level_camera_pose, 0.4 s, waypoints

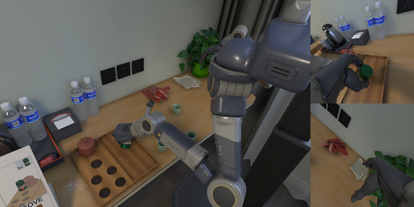R 342 489 1035, 0 100 0, -72 0 69, 96, tips 15 -12 123, 21 106 124, 4 106 125, -13 107 122, -28 104 102. L -101 637 575, -2 95 30, 99 7 -15, 37, tips 15 -19 124, 24 -71 126, 7 -71 125, -10 -43 56, -22 -42 51. Base. Camera 1472, 3 61 79, 100 -4 0
R585622509500600500428500569096t500500500i500500500m500500500r500500500l500500500 L475659394498595530599507485037t500500500i500500500m500500500r500500500l500500500 B500500500

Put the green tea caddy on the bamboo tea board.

L455659379500586551600502496022t502476494i498513497m499512496r500501500l500500501
